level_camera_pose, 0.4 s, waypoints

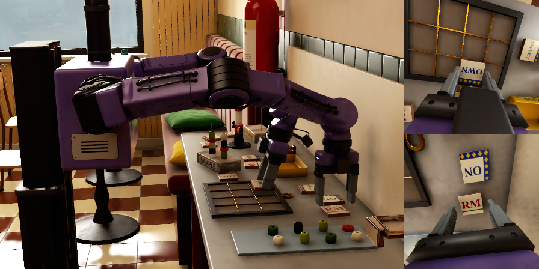R 320 498 1390, 0 100 0, 98 0 18, 72. L 161 495 1543, -28 96 4, -9 -6 99, 54. Base. Camera 1296, -1 23 97, 100 2 0
R580624598500600500598500518072 L540624636472596504491494599054 B500500500

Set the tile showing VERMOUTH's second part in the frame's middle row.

R580629597 L541626636472596504492494600049
